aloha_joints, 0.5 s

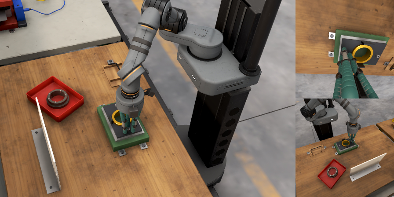R joints 42 -87 44 84 -16 61 -22, 478 201 68, 0 0 -100, 78 -63 0, 20. Torso joints 781. Base. Camera 820 1041 1209, -30 -61 -73, -92 38 6
[0.728, -1.523, 0.770, 1.470, -0.287, 1.057, -0.381, 0.16, 0.781, 0.000, 0.000, 0.000]

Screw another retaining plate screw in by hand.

[0.638, -1.427, 0.721, 1.546, -0.276, 1.026, -1.499, 0.16, 0.776, 0.000, 0.000, 0.000]
